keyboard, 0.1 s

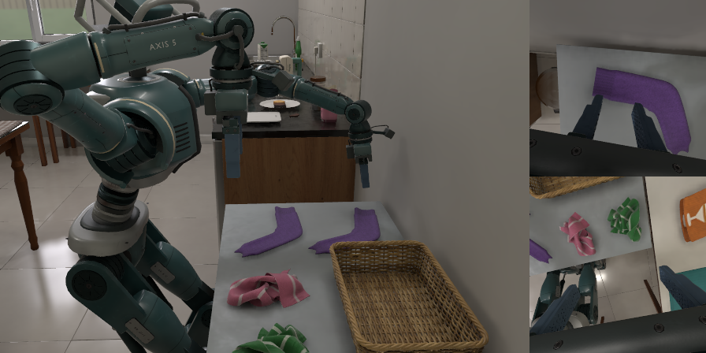R -53 255 756, 0 100 0, 1 0 -100, 110. L 292 517 1306, 14 99 -9, -13 -7 -99, 41. Base. Camera 1395, 0 36 93, 100 1 0

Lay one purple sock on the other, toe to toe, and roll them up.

L> d6 f9 w7
